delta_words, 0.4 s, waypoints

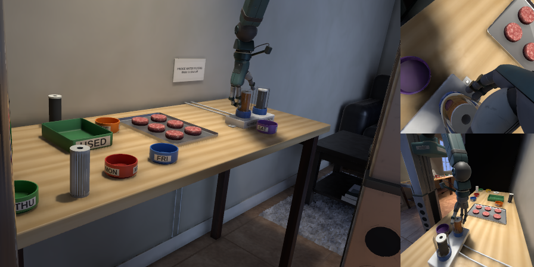R 198 248 1333, 41 80 44, -54 60 -59, 86, tips 16 -2 124, 21 100 126, 4 97 125. Camera 361, 3 30 95, 99 -11 0

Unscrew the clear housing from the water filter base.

R left 1 away 1 cw 52 close 1t500499500i500497500m500500500
